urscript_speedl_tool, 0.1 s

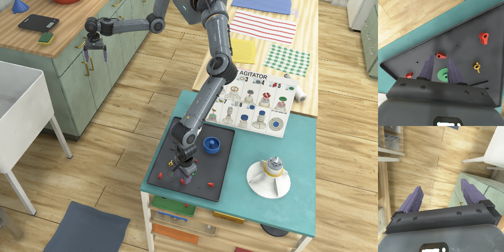R -493 1165 1521, -2 99 -15, -99 -5 -15, 94. L 32 1195 745, 0 100 0, -64 0 77, 35. Base. Camera 1238, 3 75 66, 100 -4 0

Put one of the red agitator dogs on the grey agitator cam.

speedl(in_tool([0.000, 0.000, 0.000, 0.00, 0.00, 0.00]), a=5) # right
rq_move(0) # right
speedl(in_tool([0.004, -0.003, 0.044, 0.00, 0.00, 0.00]), a=5) # left
rq_move(159) # left
set_base([0.000, 0.000, 0.00])
